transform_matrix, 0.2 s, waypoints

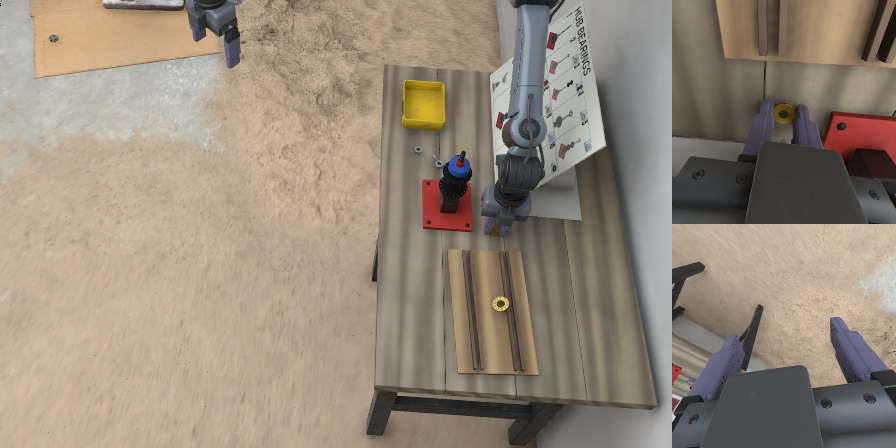R 579 -93 1097, 0 0 -100, 0 -100 0, 94. L 337 520 833, 0 0 -100, 59 -81 0, 24. Base. Camera 1227 813 2153, -41 -35 -84, -70 72 5
right matrix: 1.000 0.000 0.000 0.579 0.000 -1.000 0.000 -0.093 0.000 0.000 -1.000 1.097; gripper: 0.094
left matrix: 0.808 0.590 -0.003 0.337 0.590 -0.808 -0.001 0.520 -0.003 -0.001 -1.000 0.833; gripper: 0.024
base: 0.000 0.000 0.000

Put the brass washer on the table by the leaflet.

right matrix: 1.000 0.000 0.000 0.579 0.000 -1.000 0.000 -0.093 0.000 0.000 -1.000 1.096
left matrix: 0.807 0.590 -0.004 0.336 0.590 -0.807 -0.001 0.520 -0.004 -0.001 -1.000 0.832; gripper: 0.037
